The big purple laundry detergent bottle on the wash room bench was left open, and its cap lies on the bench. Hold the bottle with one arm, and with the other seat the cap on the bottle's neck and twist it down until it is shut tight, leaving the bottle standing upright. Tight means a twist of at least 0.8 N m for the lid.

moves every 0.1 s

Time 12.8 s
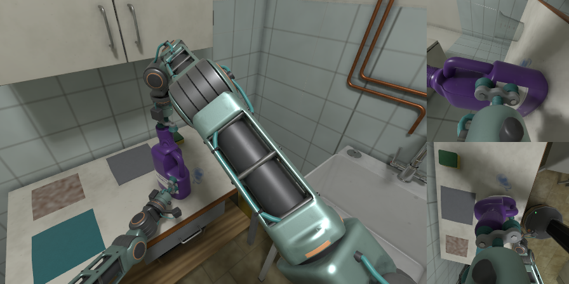C537 R460596401498600508589506455000e497536332 L464652386537501593499600499000e422623268

R501505503492500497500
R501505502493500498500
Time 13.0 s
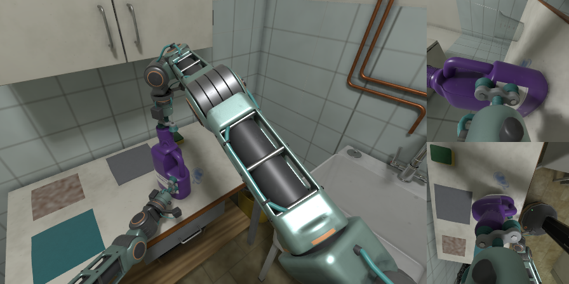C538 R460597401499600503589502455000e502540338 L464652386537501593499600499000e421623268

R500505500495501498500
R501505499
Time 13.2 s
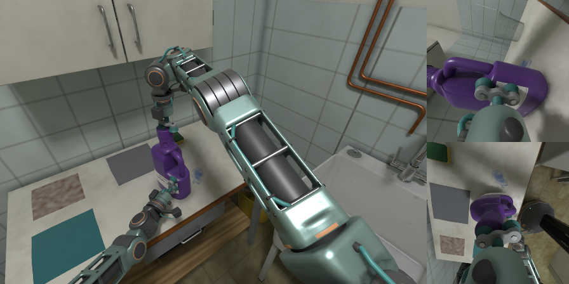C538 R460598401499600500589500454000e505542341 L464652386537501593499600499000e422623268

R501507499
R501507499
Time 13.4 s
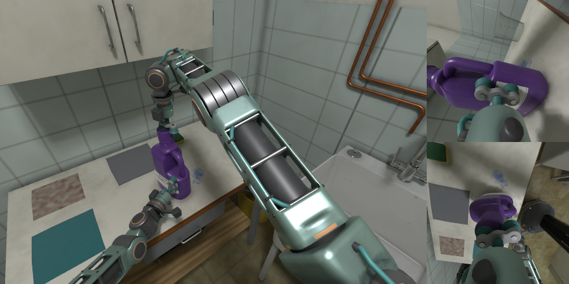C537 R461600402500600500589500454000e504543341 L464652386537501593499600499000e422623268

R501506499
R501506499
